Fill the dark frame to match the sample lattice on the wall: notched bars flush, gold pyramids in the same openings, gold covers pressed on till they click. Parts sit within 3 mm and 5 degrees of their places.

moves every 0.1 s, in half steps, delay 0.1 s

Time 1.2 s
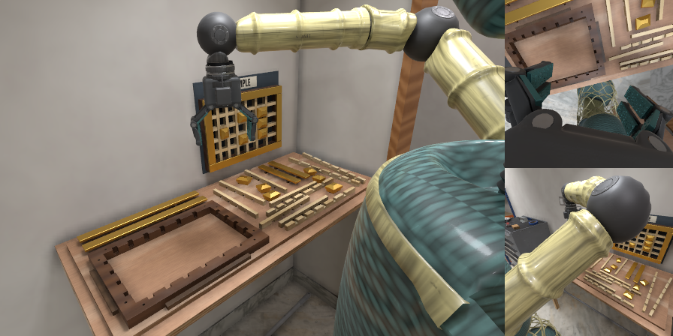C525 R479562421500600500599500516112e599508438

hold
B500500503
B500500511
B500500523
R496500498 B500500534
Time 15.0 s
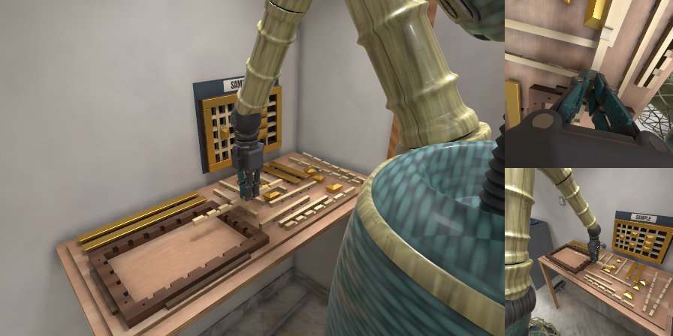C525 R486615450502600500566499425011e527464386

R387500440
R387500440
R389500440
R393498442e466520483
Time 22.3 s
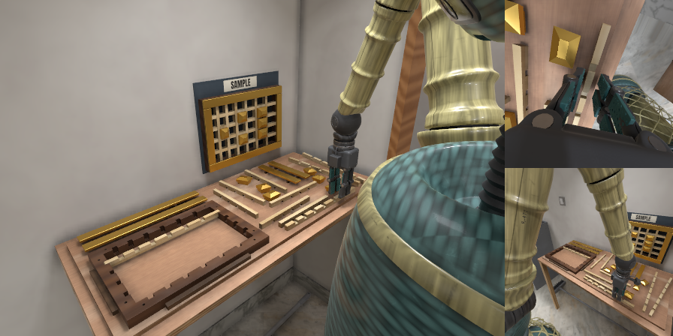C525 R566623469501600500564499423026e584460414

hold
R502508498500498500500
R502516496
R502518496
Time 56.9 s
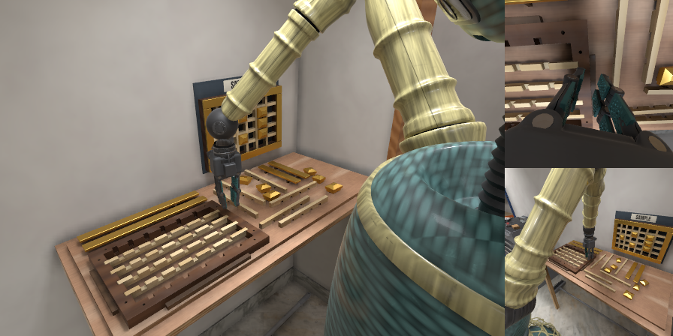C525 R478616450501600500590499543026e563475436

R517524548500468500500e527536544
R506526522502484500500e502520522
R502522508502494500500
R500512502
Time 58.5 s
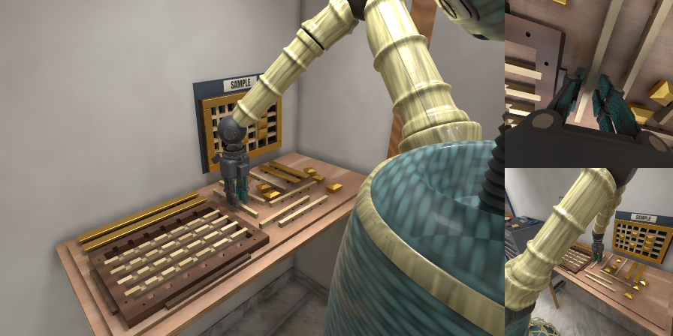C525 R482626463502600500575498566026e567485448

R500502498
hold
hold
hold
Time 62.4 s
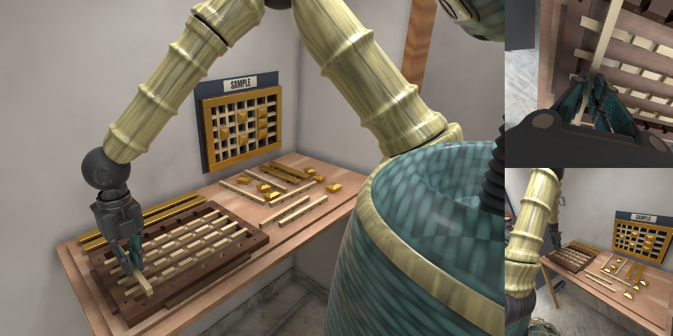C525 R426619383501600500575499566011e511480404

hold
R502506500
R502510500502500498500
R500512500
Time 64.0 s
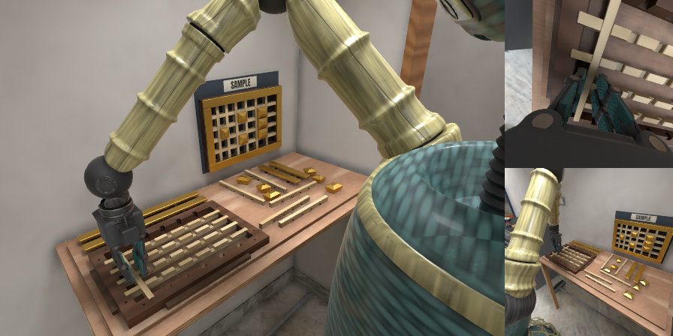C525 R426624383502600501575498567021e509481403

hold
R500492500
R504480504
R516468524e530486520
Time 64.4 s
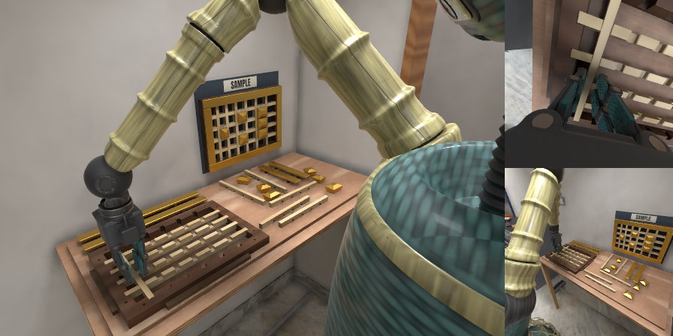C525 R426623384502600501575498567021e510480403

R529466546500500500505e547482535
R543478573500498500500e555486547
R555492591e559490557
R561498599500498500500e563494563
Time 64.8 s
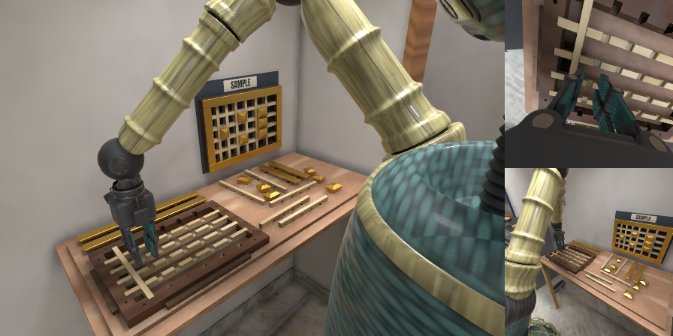C525 R432617393502600501574498567026e518478410

R564500601e565496561
R564500601500498500500e567500559
R564500601e569502557
R566500601502498498500e571506555
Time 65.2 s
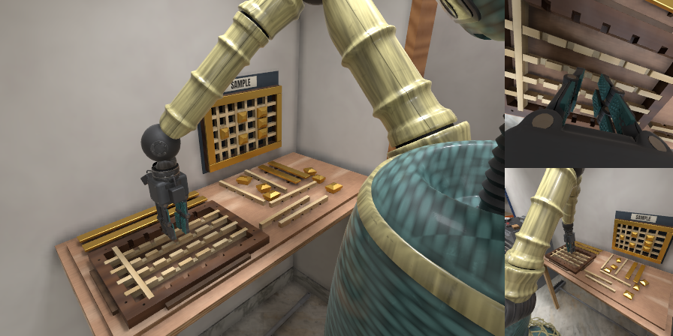C525 R446617415501600500573499568026e533477424

R564498601
R562498601502498500500
R562498601500498500500e573512549
R564500601e573518551
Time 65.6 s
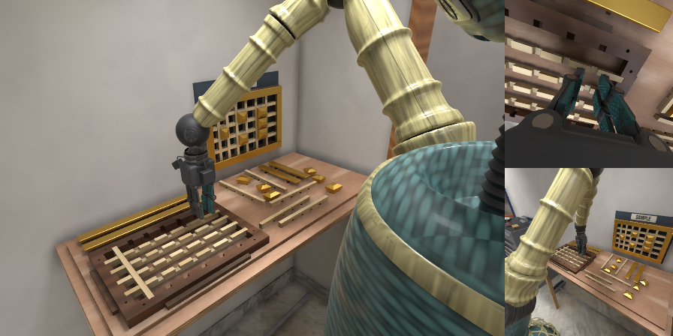C525 R462617441501600500572499569026e554479439

R564500601502498498500e571518545
R562500601502496498500
R559498599
R559500595e564522531
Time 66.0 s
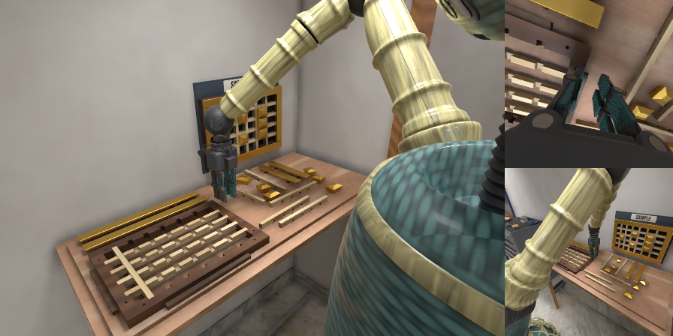C525 R476617463501600500571499571026e570484448

R553504585502498500500e556524529
R535516561e530520522
R521526536e508516516
R508526516
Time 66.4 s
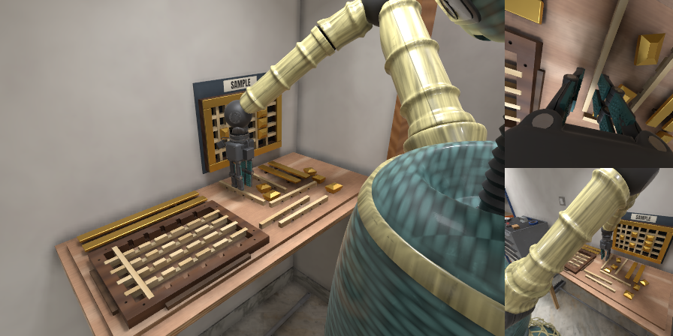C525 R487619479501600500570499571026e579489454

R502518506
R500510500
R500506498
hold
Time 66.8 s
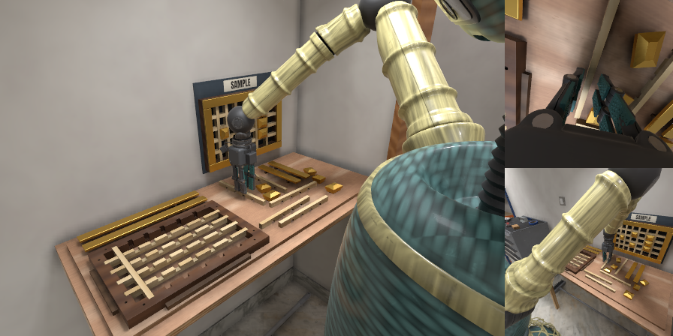C525 R488623481501600501570499571026e578490455

R498500498
hold
hold
R498506500
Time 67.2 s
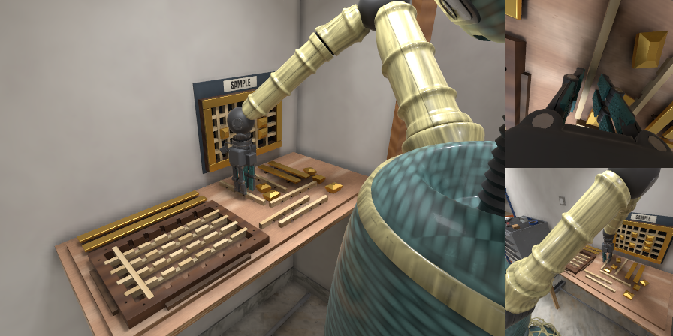C525 R488623481501600501570499571026e577490455

R498514500
R498514500
R500510500
hold
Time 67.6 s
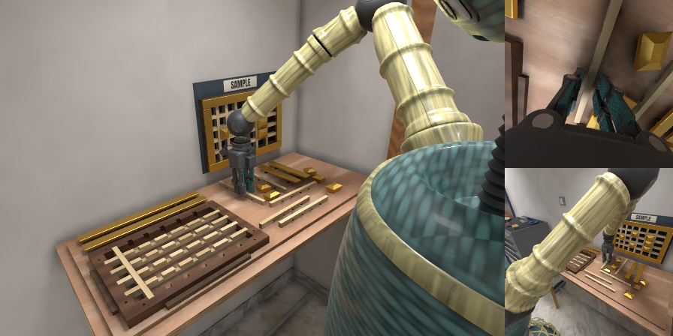C525 R487626481501600501570499571026e576491455

hold
hold
R500500500500500500474
hold
hold
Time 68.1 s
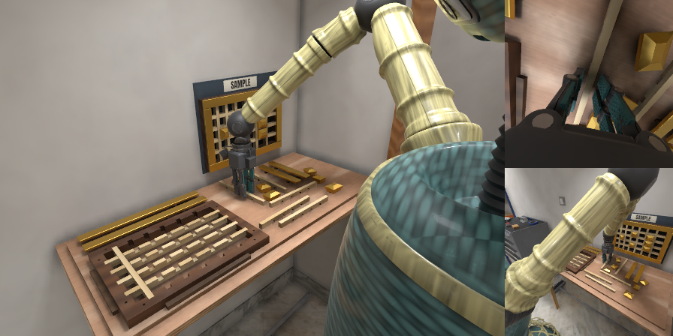C525 R487626481501600501570499571024e576491456

R500498498
hold
hold
R500494500
R500484500
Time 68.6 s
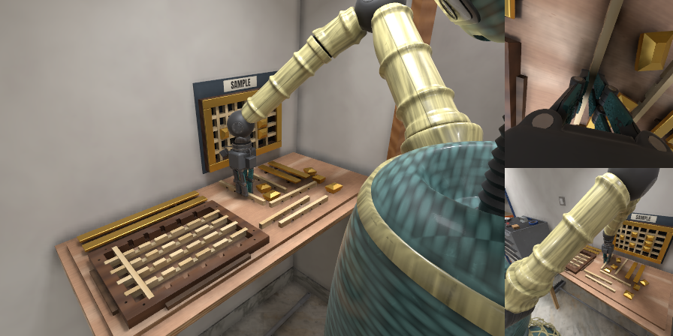C525 R487626481501600501570499571011e576491455

R500468498
R500454496e524488492
R490450482
R475456458
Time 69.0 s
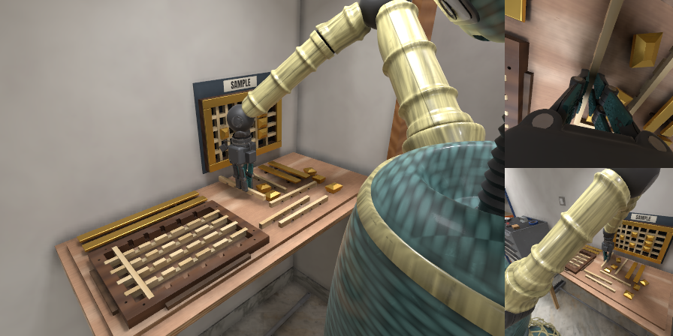C525 R487619480501600501570499571011e579488453

R457468431
R447486407500502500500e449472467
R442498397e439478467
R438500397498502500500e433478463
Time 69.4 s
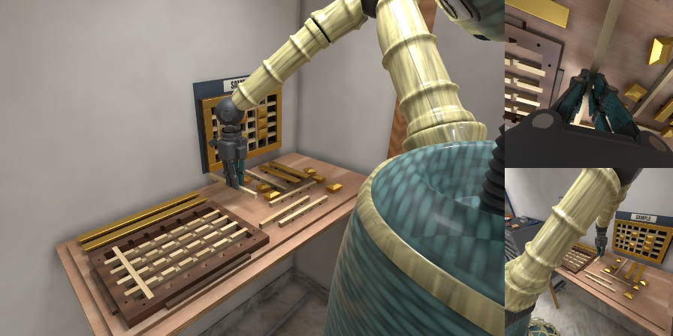C525 R479613467501600501571498571011e572483447

R438500397498504500500e431480459
R438498395e431482457
R440500395e431484455
R438500395498502502500e429486453
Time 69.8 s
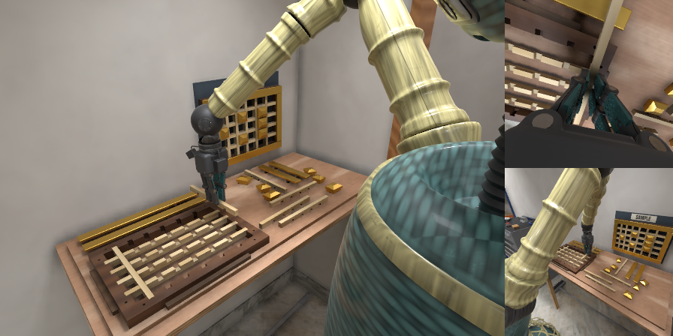C525 R464613441502600501572498569011e552477435

R436500393e429490451
R436500393500502500500e429492447
R438500395500504500500e431496445
R438498397e435496445
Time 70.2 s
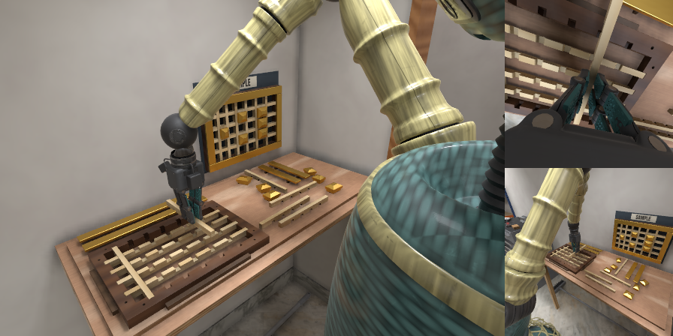C525 R451614421502600501573498568011e540475426

R440498399498502502500e439498445
R445500405e443502447
R455508423e451506457
R467516444498502502500e460510471
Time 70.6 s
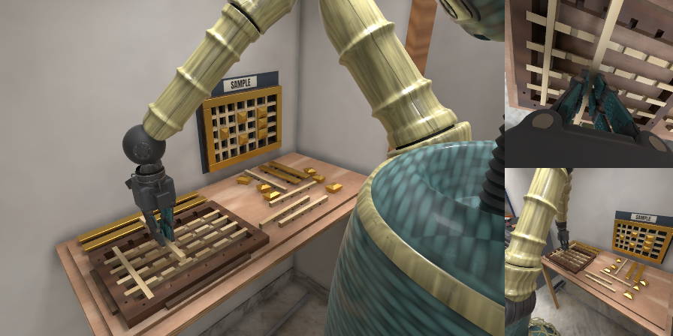C525 R437614396502600501574498567011e523475410

R480520468e470510484
R490520486e480510494
R496516494500500500500e488508498
R500508500
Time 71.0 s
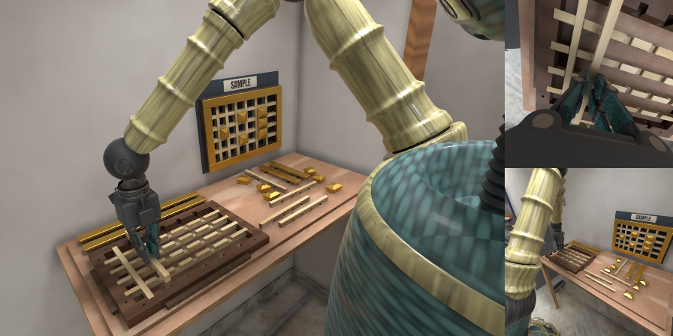C525 R433618390501600500575499566011e518477408

R500502500
hold
R502500502
hold
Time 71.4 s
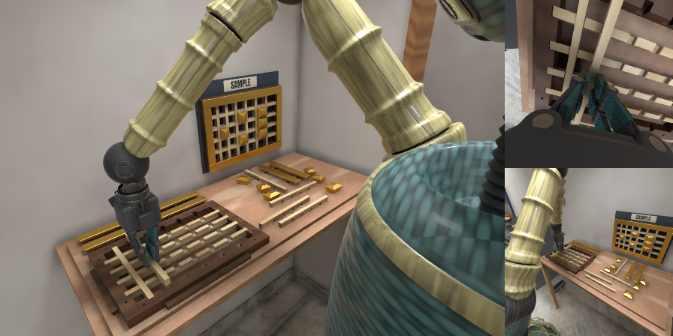C525 R433619390501600500575499566011e517477408

hold
hold
R498504498502500498500
R498508498504500496500
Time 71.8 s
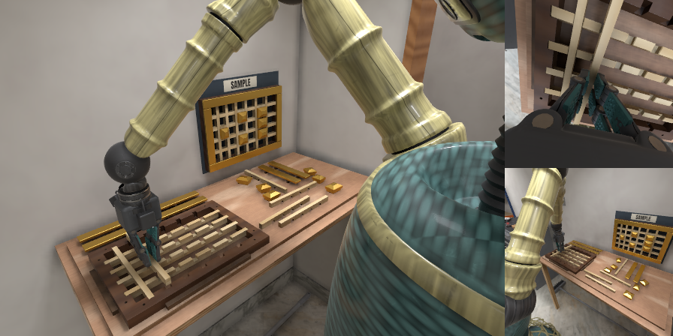C525 R433619390501600500575499566011e517477408

R500510498
R500510498
R500510500
R500512500
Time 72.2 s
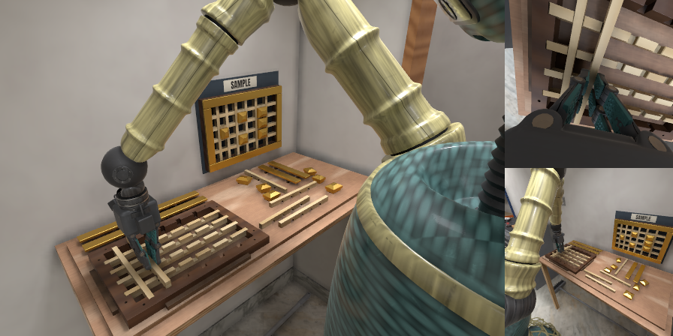C525 R433621390503600502575496566011e515478407

R500516500
R500510498502500500500
hold
hold
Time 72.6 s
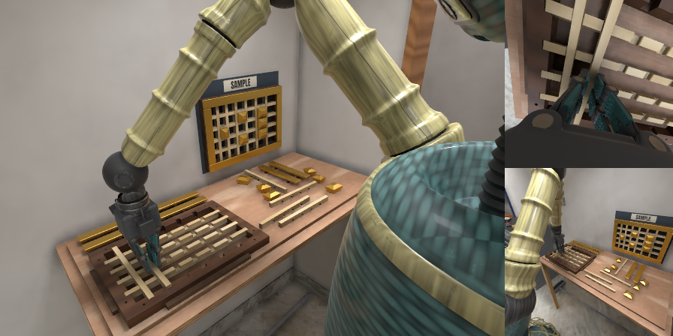C525 R433624390503600503575496566011e513479405

R500502500500500500510
hold
hold
hold
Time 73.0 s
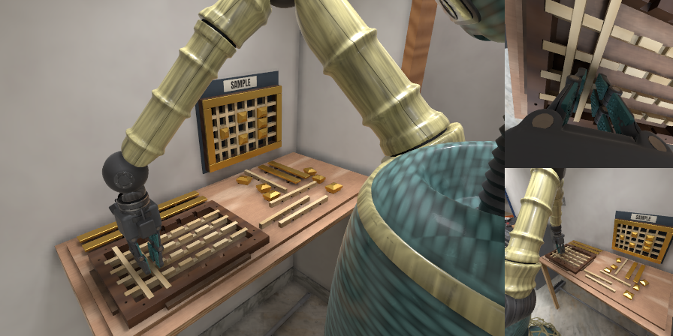C525 R433623390503600503574496567021e513479405

hold
hold
R500490502
R504478506
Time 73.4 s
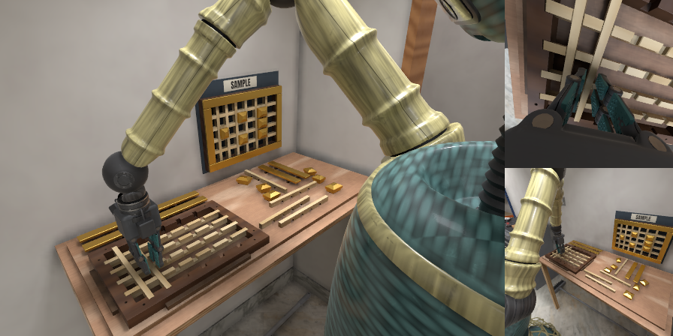C525 R433623390503600503575496567021e514479405

R518468528
R535468553500500500505e551484539
R549480579e563488557
R559494595e565494561
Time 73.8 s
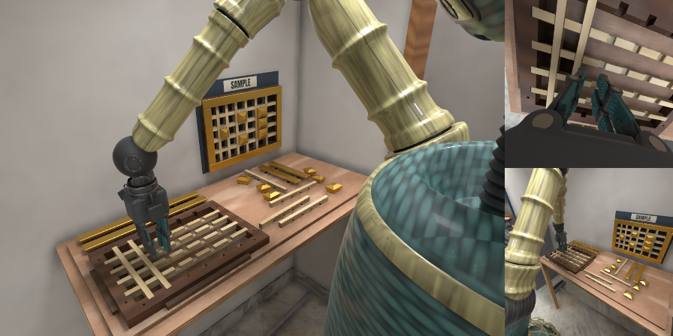C525 R438617398503600503575496566026e521476409

R564498603500500500500
R564498603
R566500605500502500500e571504561
R566500607e575508561
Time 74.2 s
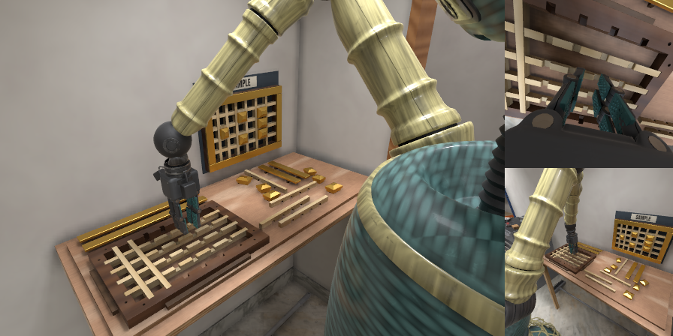C525 R453617421502600502575497566026e536475423

R566500609e577510555
R566498605500500500500e575510551
R566498605e575512547
R566500607e573516543
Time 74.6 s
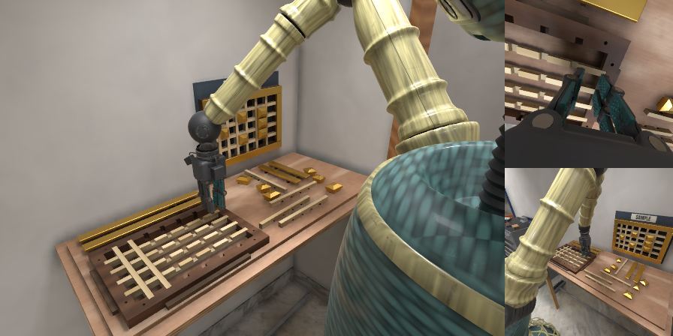C525 R468616445502600501575498566026e554478436

R564500605502502500500e573520541
R564498605e571520539
R566498605e571522537
R566498607
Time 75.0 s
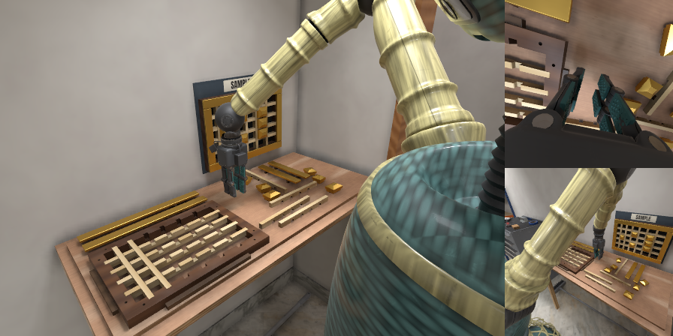C525 R484616471501600501576498565026e575484448

R564500605500500500500
R564498607e564532531
R562498601e558532529
R555502591e546530525
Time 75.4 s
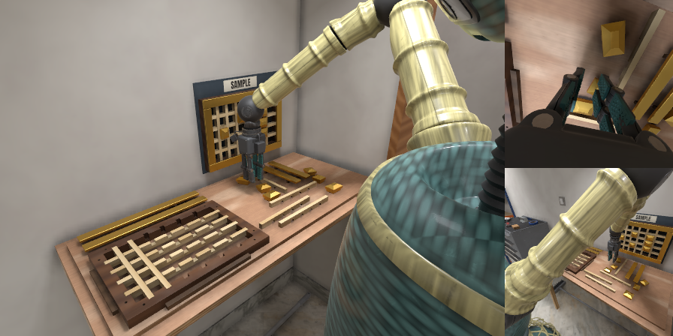C525 R499616494501600500576499565026e590491455

R541514569502502498500
R525526544
R510526520
R502520506
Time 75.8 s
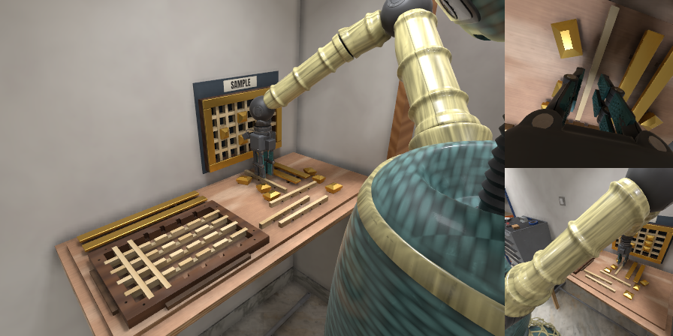C525 R506621505502600500576499565026e593496459

R500510500
R500506500
hold
R498500498
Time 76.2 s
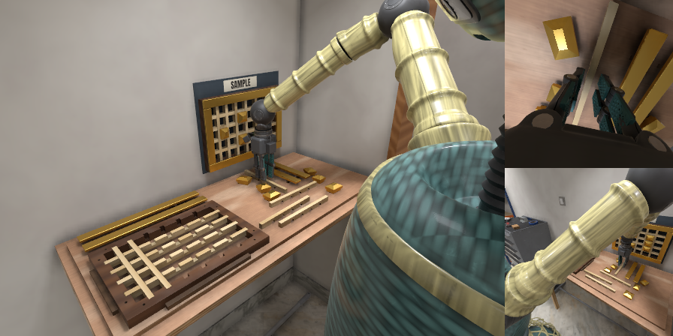C525 R506623505502600501576498565026e592496460

hold
hold
R498506498
R498512498498500502500
